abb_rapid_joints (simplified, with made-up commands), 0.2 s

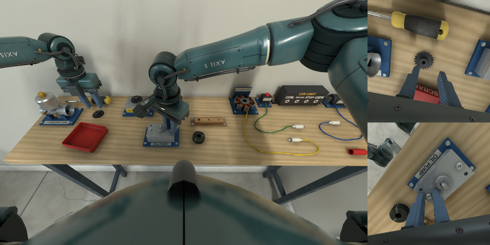R joints 103 6 -108 94 -78 73 119, 403 43 956, 0 0 -100, 58 81 0, 16. L joints 108 52 -120 85 -77 75 -152, 511 341 961, -1 -1 -100, -1 -100 1, 34. Torso joints 412. Base. Head 0 50. Camera 106 0 1335, 64 0 -77, 0 -100 0
T_ROB_R: MoveAbsJ [102.8,5.8,-108.3,93.7,-77.6,72.5,119.4], v10, fine, tool0;
T_ROB_R: g_MoveTo 15.9;
T_ROB_L: MoveAbsJ [108.1,52.3,-120.5,85.3,-76.9,75.5,-152.5], v10, fine, tool0;
T_ROB_L: g_MoveTo 34.0;
Set_torso [411.9];
Set_base [0.0,0.0,0.0];
Set_head [0.0,49.9];

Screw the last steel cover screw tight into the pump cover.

T_ROB_R: MoveAbsJ [102.8,5.8,-108.3,93.7,-77.7,72.5,119.3], v10, fine, tool0;
T_ROB_R: g_MoveTo 23.8;
Set_base [0.0,-0.1,0.0];
